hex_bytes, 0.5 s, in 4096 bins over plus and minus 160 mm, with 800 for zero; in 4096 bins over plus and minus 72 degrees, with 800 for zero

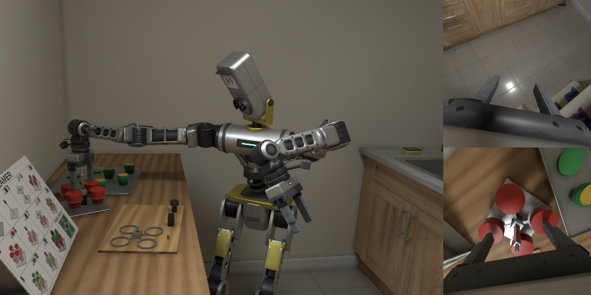R -512 501 1378, 1 100 1, 20 -1 98, 102. L 230 428 927, 49 81 -32, -55 0 -83, 72. Base. Camera 607, 1 24 97, 100 -4 0

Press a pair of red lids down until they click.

80C7F788180080080000080080080080080080058F800800800
